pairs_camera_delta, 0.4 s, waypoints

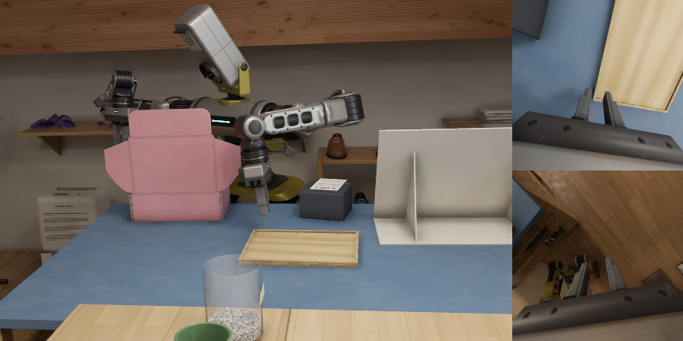R -444 -87 2060, -6 99 12, -80 -12 58, 30. L 21 96 1554, 18 97 17, -18 20 -96, 22. Base. Camera 537, -4 -97 -24

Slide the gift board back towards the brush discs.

R: position x=+0 y=+0 z=+0 | L: position x=+0 y=+43 z=+9 rotation rx=-0.4 ry=-0.6 rz=+0.2 | base forward=+0 left=+0 turn_left=+0.0
